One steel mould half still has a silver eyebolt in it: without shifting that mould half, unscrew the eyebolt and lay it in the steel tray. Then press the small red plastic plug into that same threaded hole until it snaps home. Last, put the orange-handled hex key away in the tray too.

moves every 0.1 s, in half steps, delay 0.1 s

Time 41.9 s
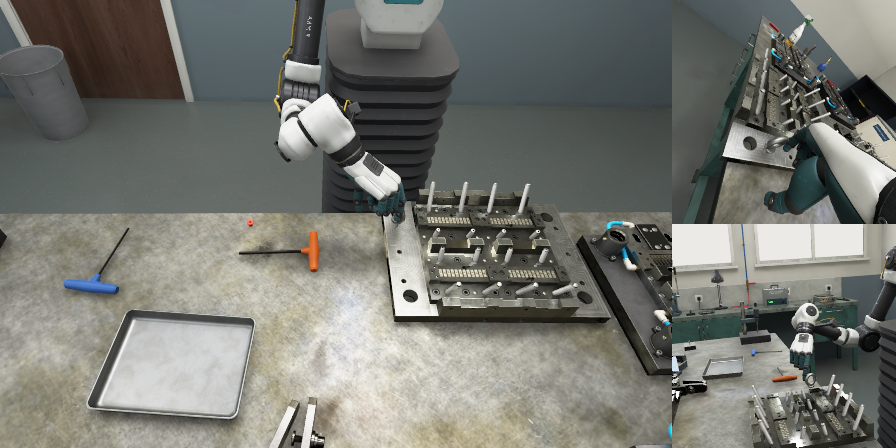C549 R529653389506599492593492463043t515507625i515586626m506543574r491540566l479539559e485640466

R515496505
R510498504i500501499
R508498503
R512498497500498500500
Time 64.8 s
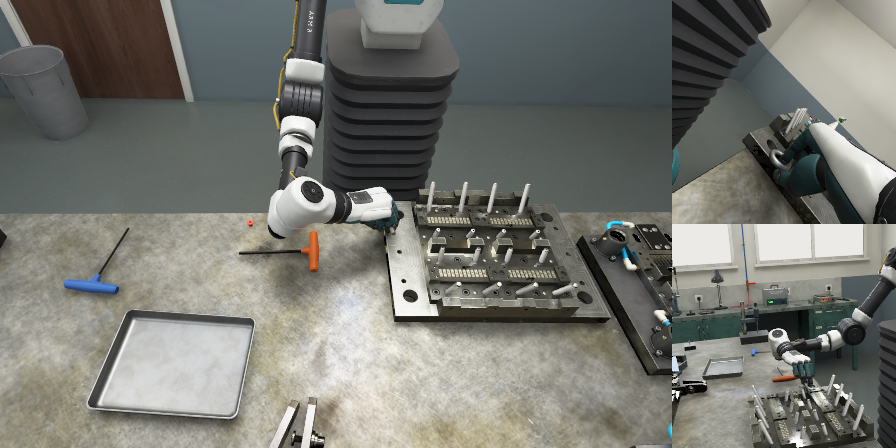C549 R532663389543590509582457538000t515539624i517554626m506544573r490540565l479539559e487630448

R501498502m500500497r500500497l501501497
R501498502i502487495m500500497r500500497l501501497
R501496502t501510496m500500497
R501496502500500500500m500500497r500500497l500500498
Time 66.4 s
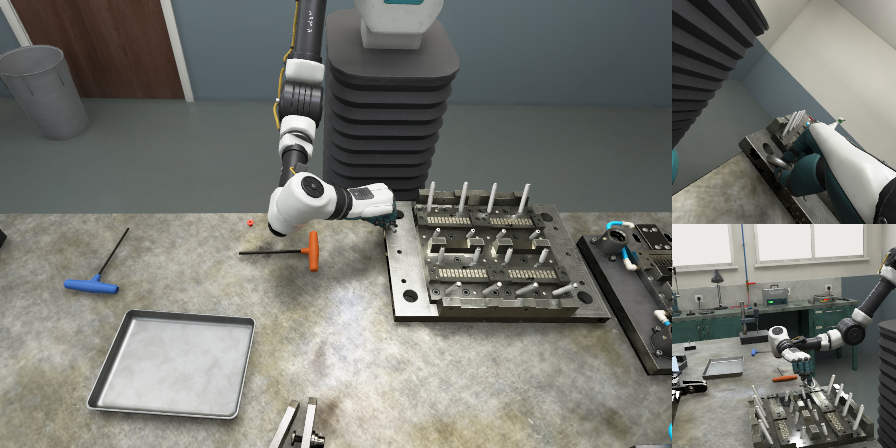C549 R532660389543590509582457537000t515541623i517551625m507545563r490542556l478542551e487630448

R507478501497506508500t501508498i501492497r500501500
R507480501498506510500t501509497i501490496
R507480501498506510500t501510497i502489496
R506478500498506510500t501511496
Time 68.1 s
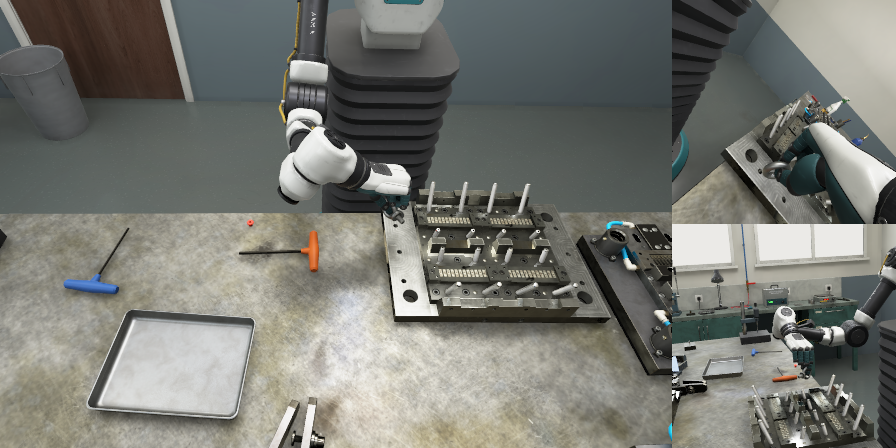C549 R534649388526597499593475528000t515541624i518551625m507545562r490543556l478542551e490631450

R457484459496524506500
R441490447497532508500i501489496
R427496435495538509500
R421498431493540509500
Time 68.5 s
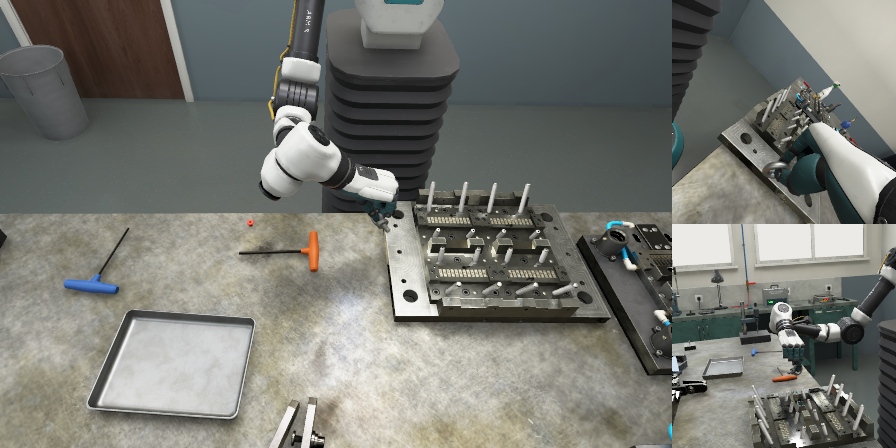C549 R525647380521597493597480514000t515540624i517551625m507545562r490543556l478542551e484629448

R416496429490542508500
R414494430490542508500
R410492429490542508500
R408492430490542508500
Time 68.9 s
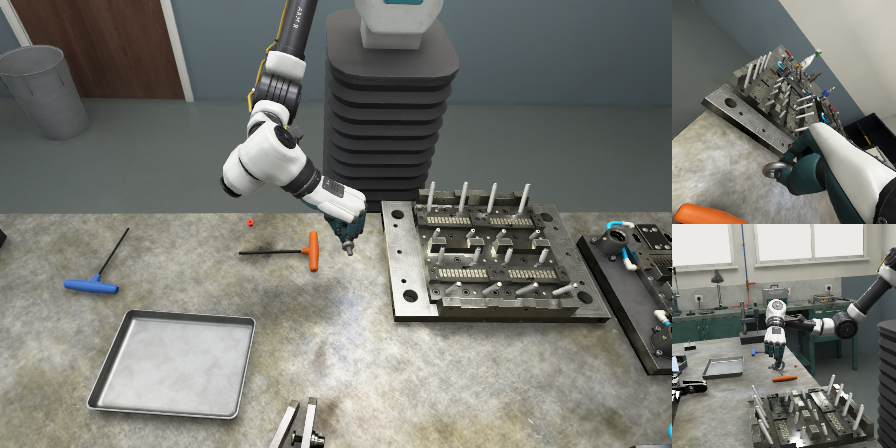C549 R509647365513598484598485488000t515540624i517551625m507545562r490543556l478542551e474626446

R408492430489540509500
R410492429488540507500
R408490426488542507500
R411494427487542505500
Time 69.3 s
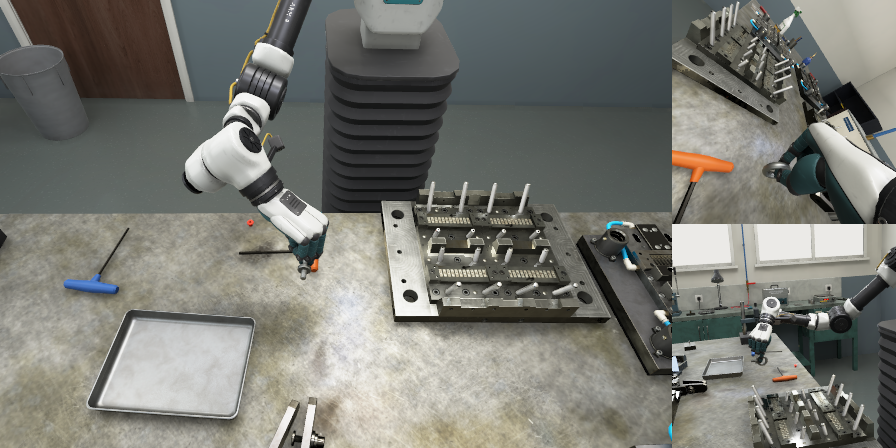C549 R491646351503597475592488464000t515540624i517551625m507545562r490543556l478542551e466620444

R410498425488542507500
R411504427487542505500
R411508427490542506500
R413514432490542506500
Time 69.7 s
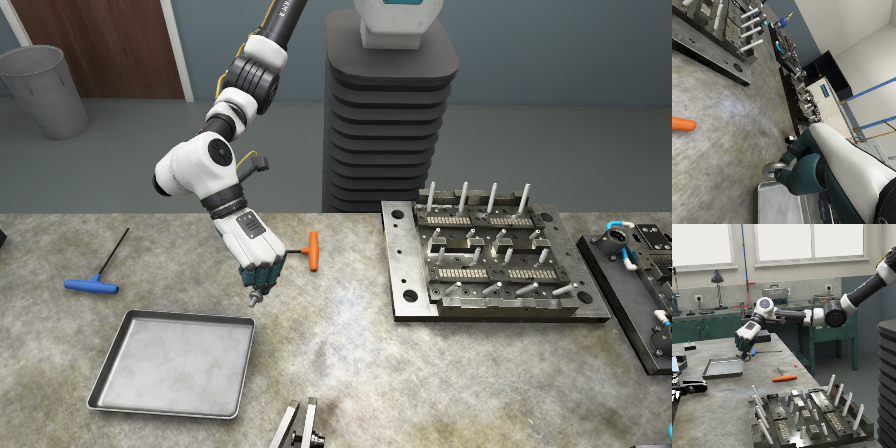C549 R473647337493595469580487441000t515540624i517551625m507545562r490543556l478542551e462614440

R417520437490540506500
R424524447492538508500
R441522462494530507500
R462514477496522506500
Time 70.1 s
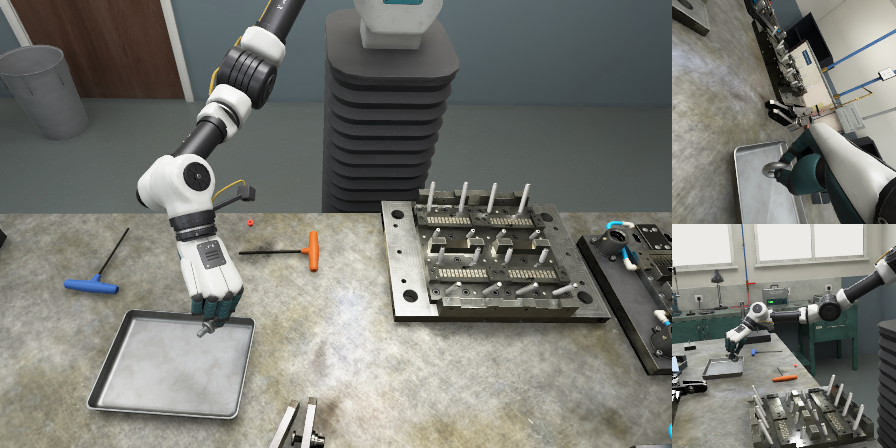C549 R457651325481593468563486423000t515540624i517551625m507545562r490543556l478542551e462607435

R484508492
hold
hold
hold
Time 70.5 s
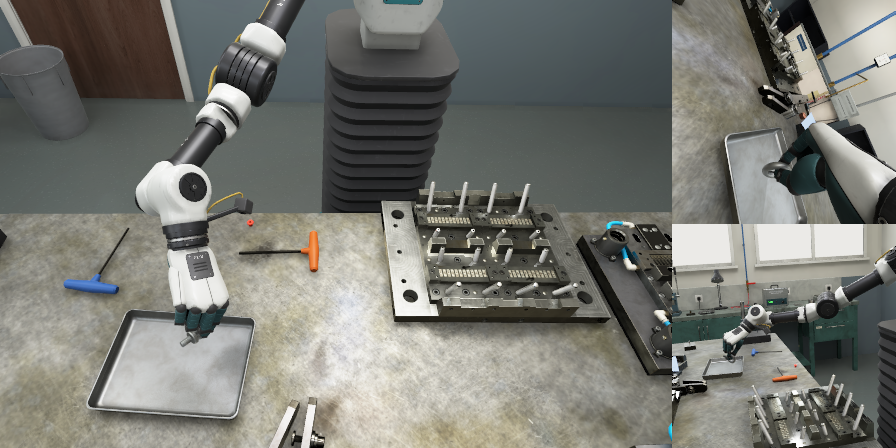C549 R453653323477592468558486419000t515540624i517551625m507545562r490543556l478542551e462604432

hold
hold
R503494503
R503492503
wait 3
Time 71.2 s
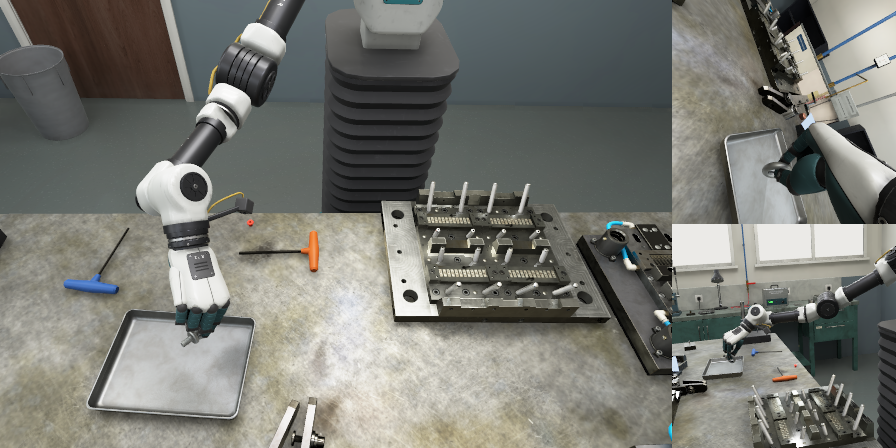C549 R453653323477592468558486419000t515540624i517551625m507545562r490543556l478542551e462604432

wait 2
Re496510502
R502492504e494520502
Re493530503
Re492532501
Re490536502
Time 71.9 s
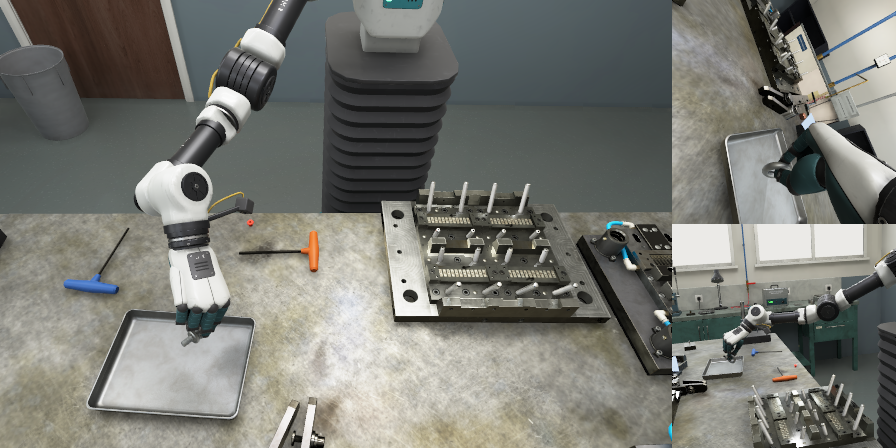C549 R453653323477592468558486420000t515540624i517551625m507545562r490543556l478542551e462608433

R503492503e489540500
Re488544498
Re488544496
Re488544496
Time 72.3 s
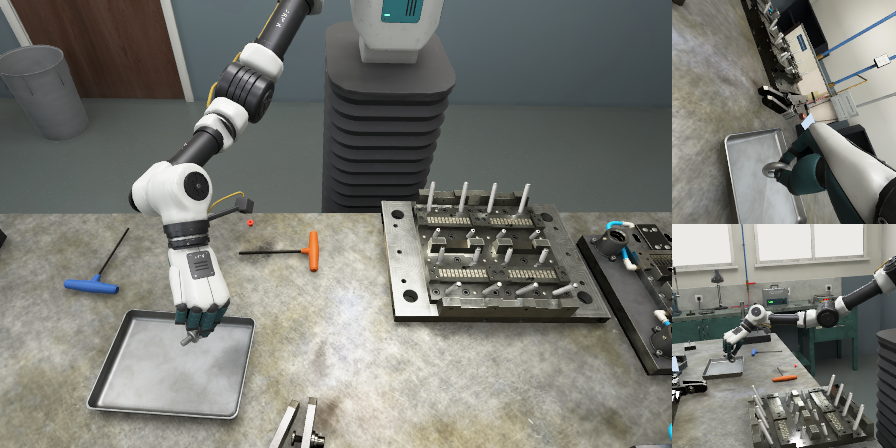C549 R453653323477592468558487419000t515540624i517551625m507545562r490543556l478542551e460615433

Re487542495
Re489542494
Re490540491
Re490536491
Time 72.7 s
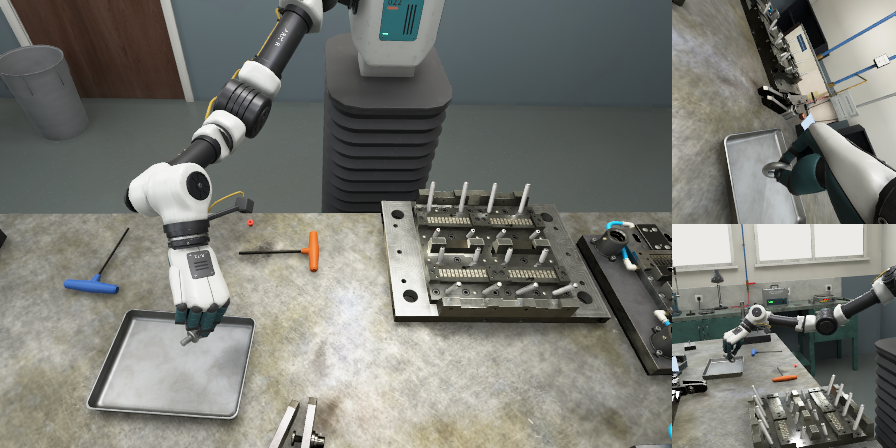C549 R453653323477592468558486419000t515540624i517551625m507545562r490543556l478542551e458624432

R502494504e491532493
R502496504e492526492
Re495520493
R503498501
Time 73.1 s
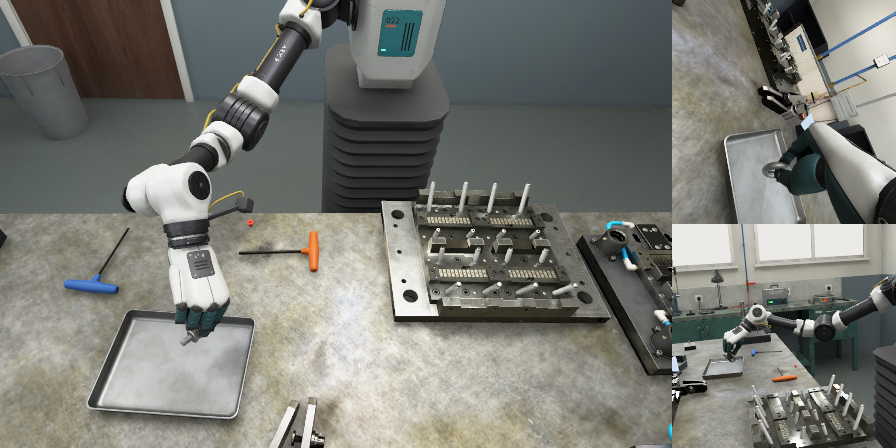C549 R453653323477592468558487419000t515540624i517551625m507545562r490543556l478542551e456631431

Re498508496
hold
hold
hold
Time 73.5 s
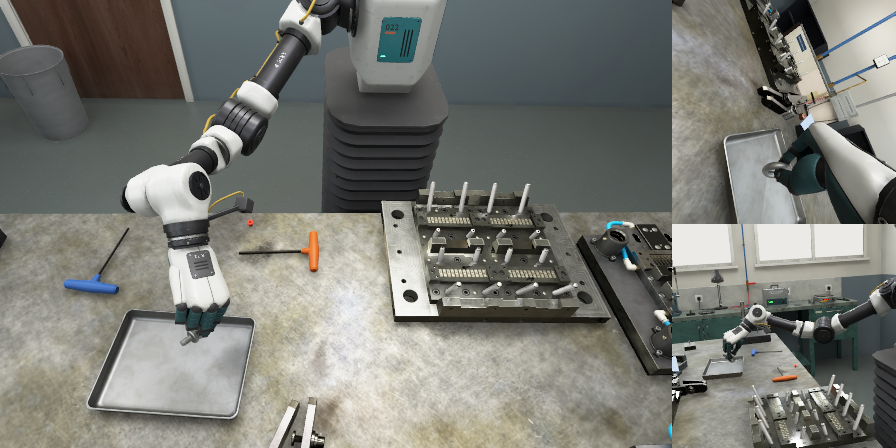C549 R453653323477592468558486419000t515540624i517551625m507545562r490543556l478542551e455633430

hold
hold
R491498495499506503500
R480498484497510503500
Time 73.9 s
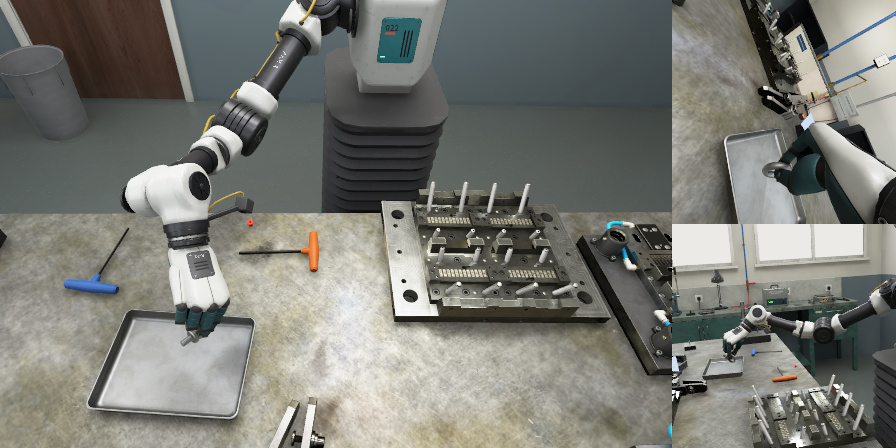C549 R453653323477592468558486419000t515540624i517551625m507545562r490543556l478542551e455633430

R462500466495518504500
R448502454495526504500
R442496448495530504500
R444490454493528505500
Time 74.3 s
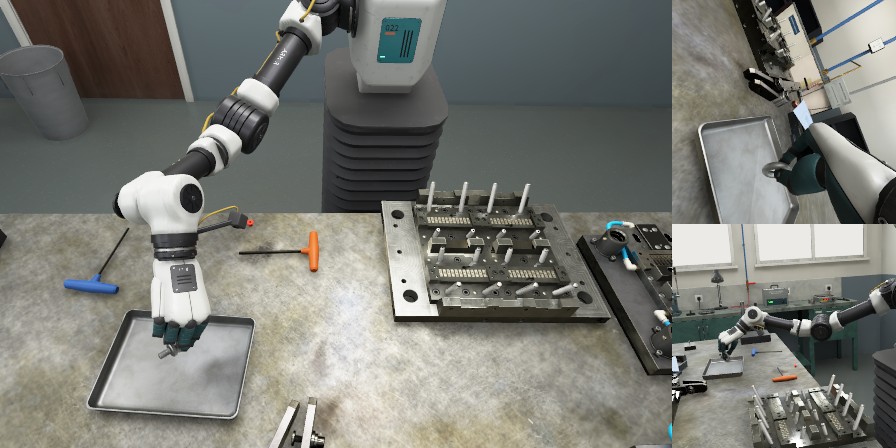C549 R445654316471591470547486413000t515540624i517551625m507545562r490543556l478542551e456629427

R457494470495522504500
R474504485495514504500
R490506496
R498502501
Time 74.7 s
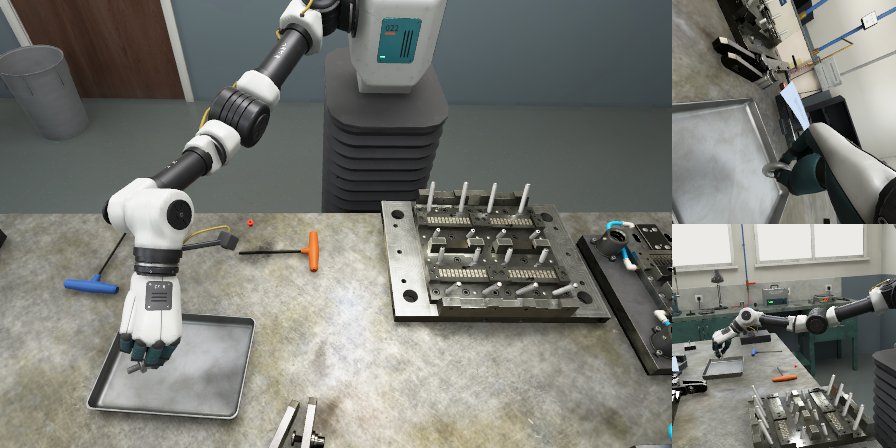C549 R437654310465589471536484408000t515540624i517551625m507545562r490543556l478542551e458621422

hold
hold
R503510503
R502522504
R502532506
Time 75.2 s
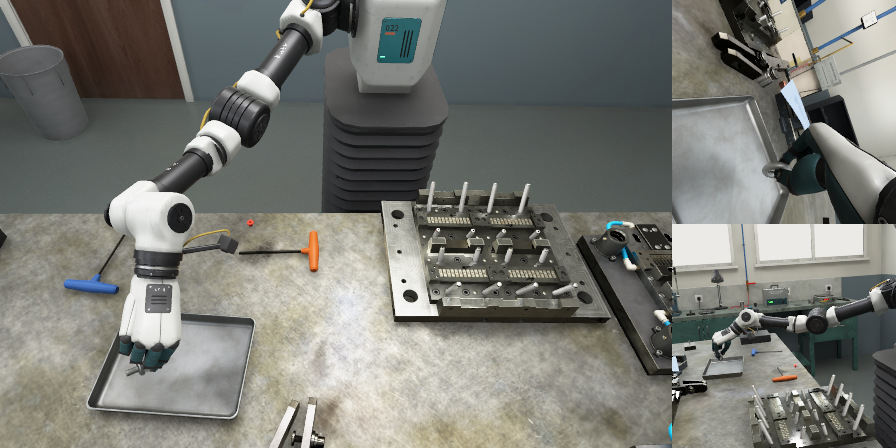C549 R436656310465589471536484408000t515540624i517551625m507545562r490543556l478542551e458621422

R501528508
R502522514503502501500
R498512520
R496504526505502502500
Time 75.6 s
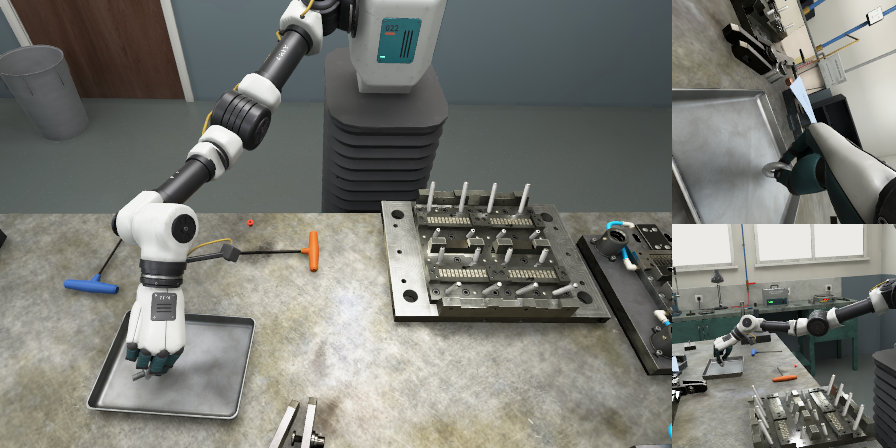C549 R436662311465589472535485408000t515540624i517551625m507545562r490543556l478542551e459623423

R496506526507504501500
R497506523508504503500
R498510520508504503500
R497514519508504503500
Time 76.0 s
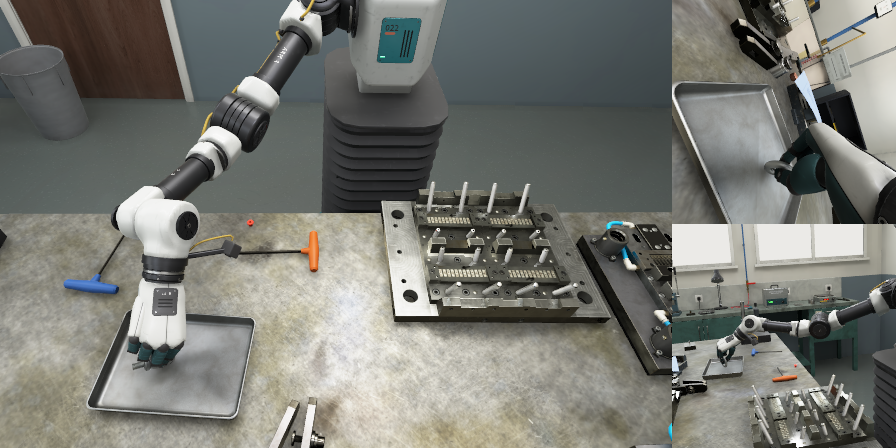C549 R435664315463590476534489406000t514540624i517550625m507545562r490543556l478542551e457627425

R497514514507504501500
Rt502509497i502491496
R499510509t502510497i502489496
Ri502488495
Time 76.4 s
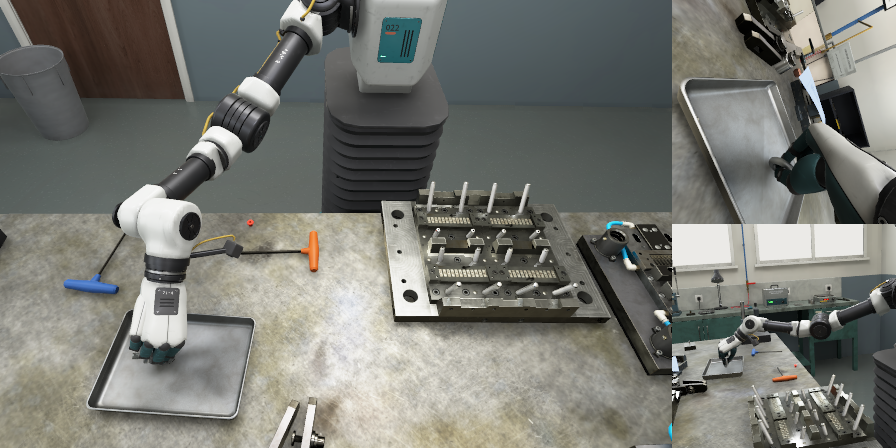C549 R435665317462590479532492406000t514541624i517552626m507545562r490543556l478542551e457628426

hold
hold
R502500504t502510496
R503492501
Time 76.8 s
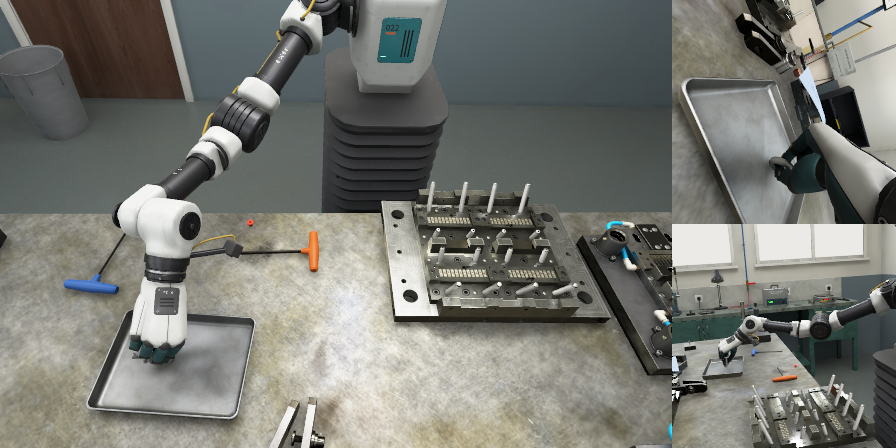C549 R435665317462590479532492406000t514542624i517552625m507545562r490543556l478542551e457628426

R505486496503500501500
R506482493
R509484490t502508497i502490496
R508488488
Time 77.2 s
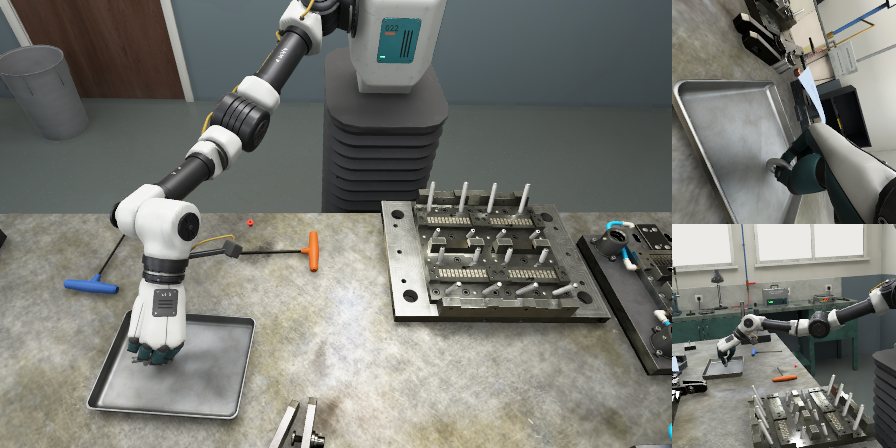C549 R435663315461590481532493405000t514541624i517551625m507545562r490543556l478542551e458626425

R508496488t501507498i501492497
R506496489t501504499i500495499m500500501l500500501
R507498495m500499503r500499502
Rl501499502
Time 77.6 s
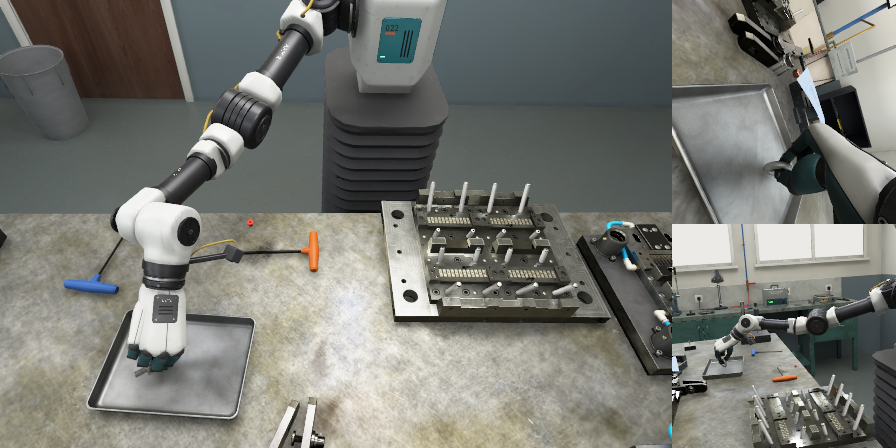C549 R436663313461590481532493405000t514540624i517551625m507545563r490543556l478542551e459622422

Rm500499503r500499502
hold
Rr500500501l500500501
hold
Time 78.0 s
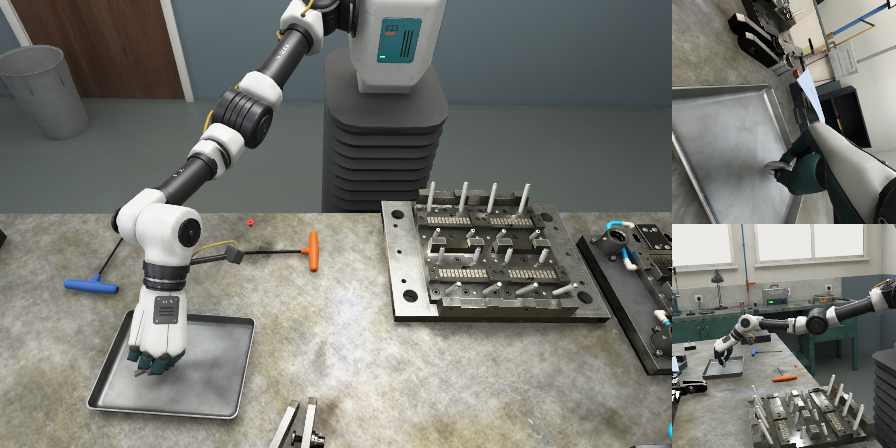C549 R436663313461590481532493405000t514540624i517551626m507544566r490542559l479541553e460621422

hold
R500496504
hold
hold
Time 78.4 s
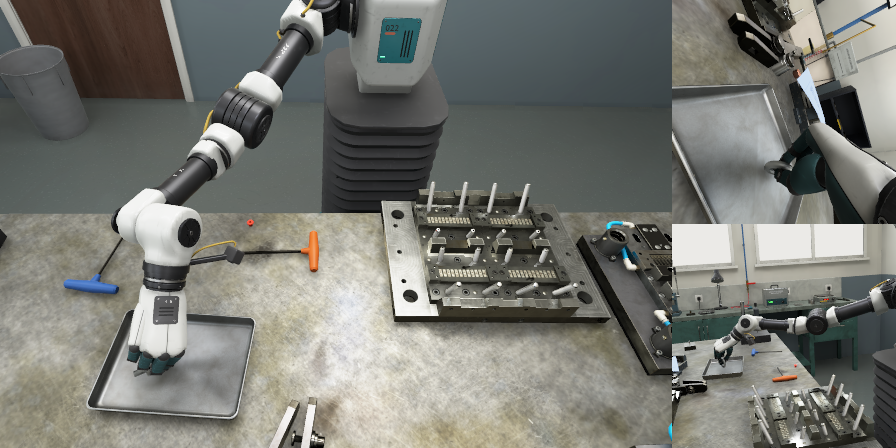C549 R436664313461590481532493405000t514540624i517551626m507544566r490542559l478541554e460621422

hold
R504494498t501504499i501496499
R504494494t500501500i500499500
R507496491t500499500i500501500
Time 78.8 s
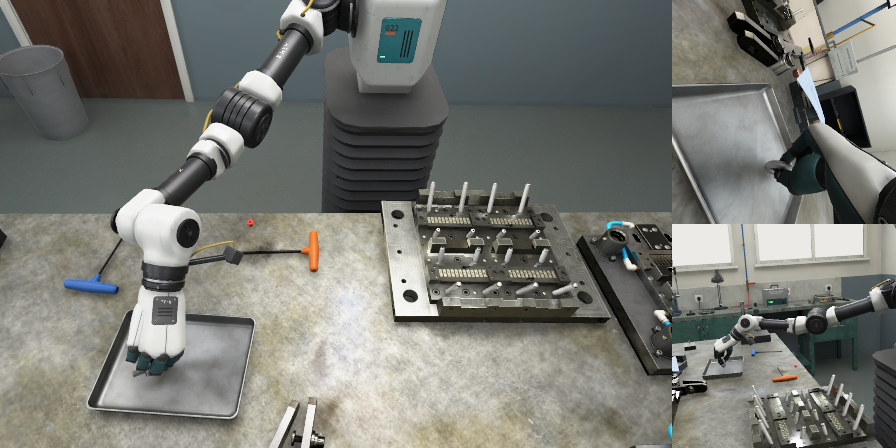C549 R435664312461590481532493405000t514540624i517551626m507544566r490542559l478541554e460621421

R508496492t500497500i499503500
R507496495t500495500i499506500
R506496498t501488499i498517499m500500504r500499503l500499502
R504496500m500500506r500498503l500499504
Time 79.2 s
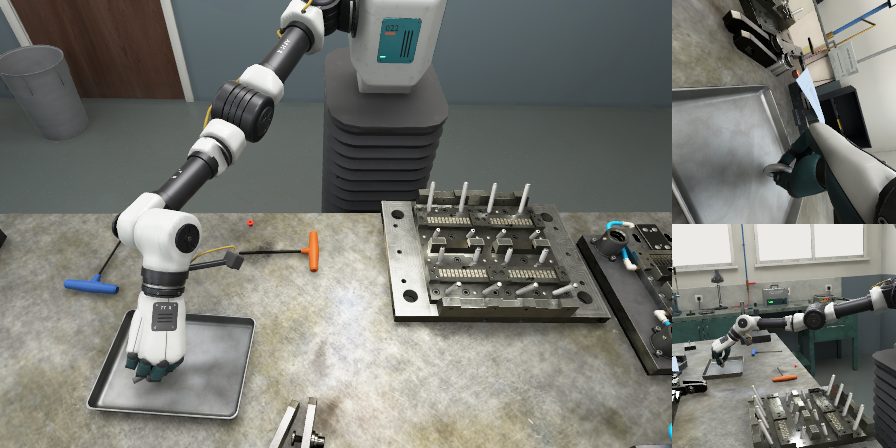C549 R436664310461590481532493405000t514536624i517552626m507544566r490542559l478541554e461616419

Rt501495500i499511499m500500506r500498504
Rm500499503r500499503l501499504
Ri500499501m500500502
Rr500500502
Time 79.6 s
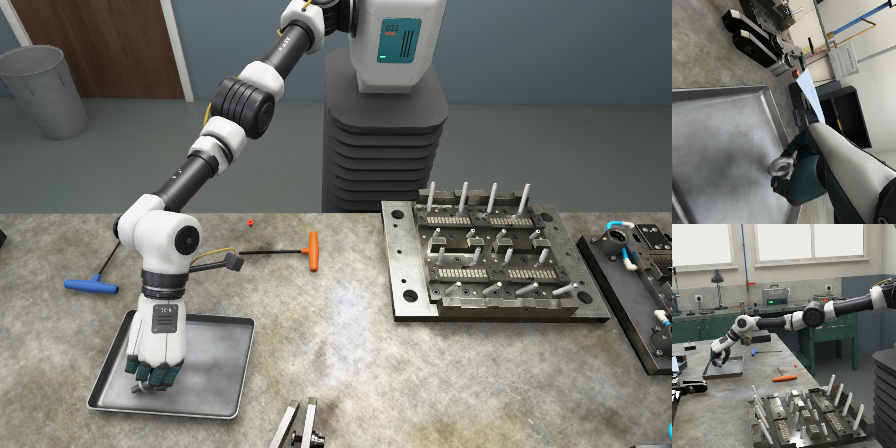C549 R436664309461590481532493405012t515528624i515566625m507543573r490540564l479539558e462613418

Rr500500502
hold
Rt500495500i500505500
Rt500484500i500516500
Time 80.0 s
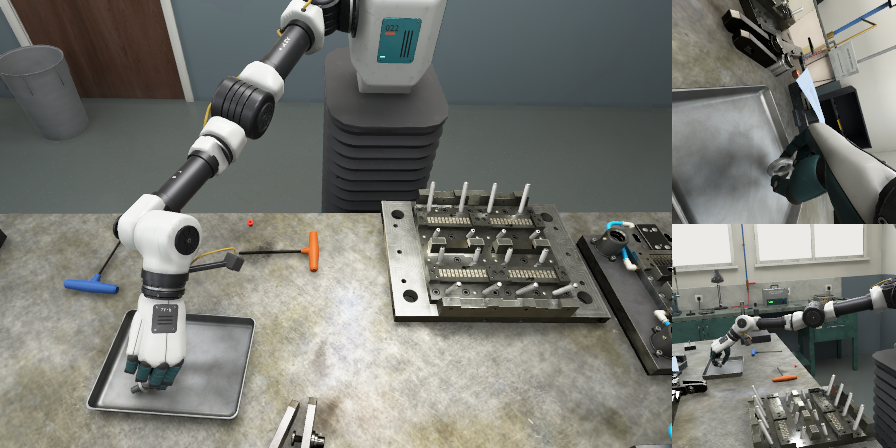C549 R436664309461590481532493405011t515529624i515565626m507544574r490540566l479539559e462613418

Rt500484500
hold
hold
hold
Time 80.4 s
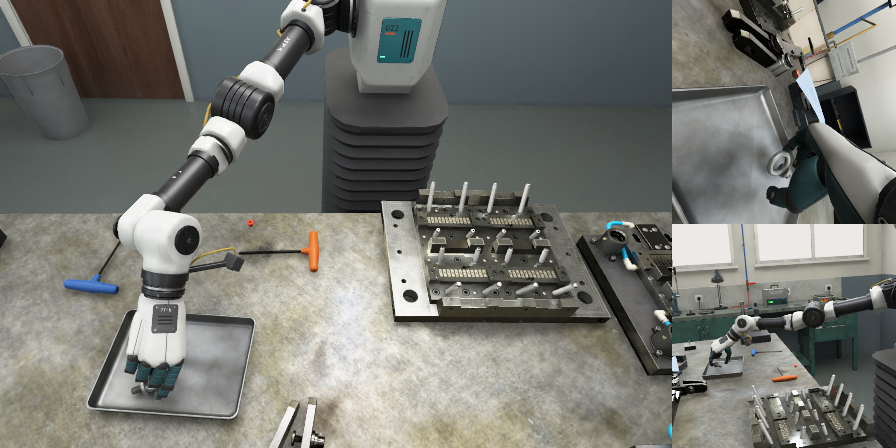C549 R436664309461590481532493405034t515513624i515581626m507544574r490540566l479539559e462613418

hold
hold
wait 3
R509498505498500505500
R513502505498500510500
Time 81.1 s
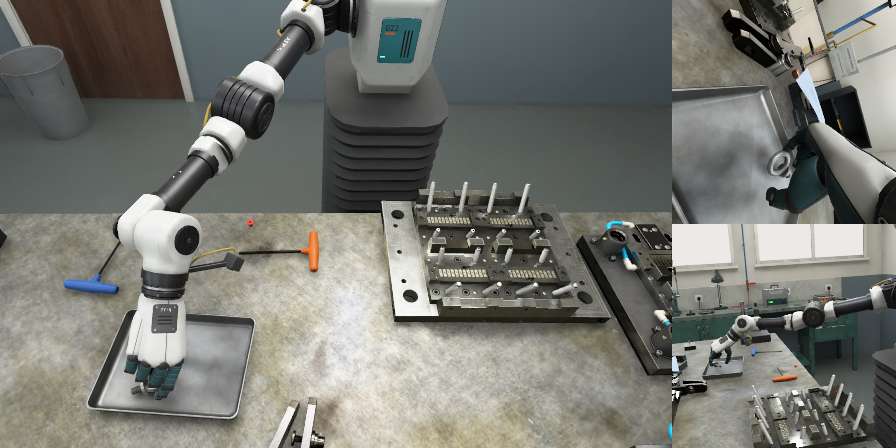C549 R436664309461590481532493405035t515512624i515581626m507544574r490540566l479539559e462613418

R520506507496500512500
R522504506496500512500
R524502505
R524500505
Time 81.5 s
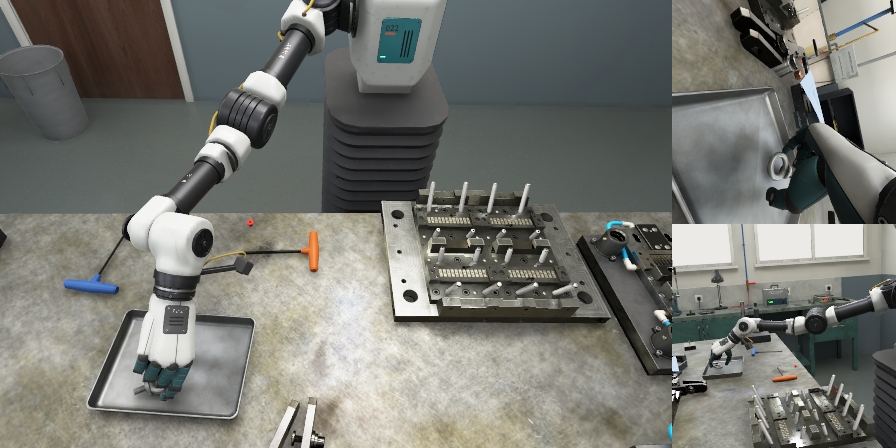C549 R438665309455587479532494406035t515512624i515581626m507544574r490540566l479539559e463621420

R523496503
R524494505
R523480508
R519466514
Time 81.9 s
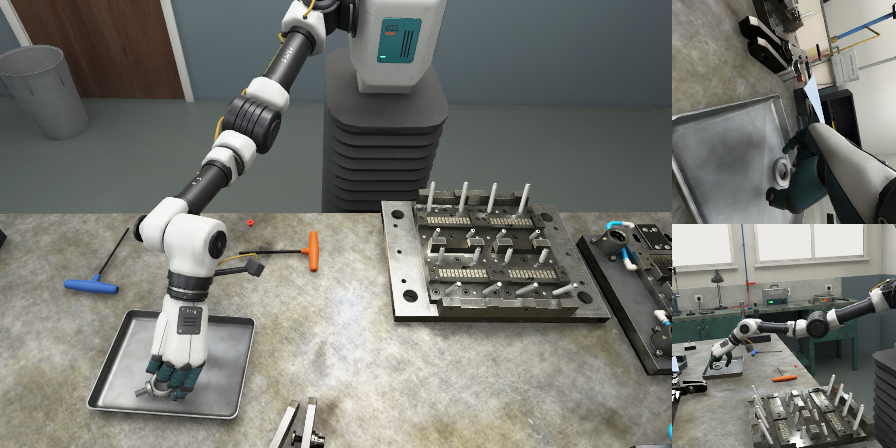C549 R442665309454586479532494406035t515512624i515581626m507544574r490540566l479539559e464625421

R515454520
R512448523
R510456524
R508470520
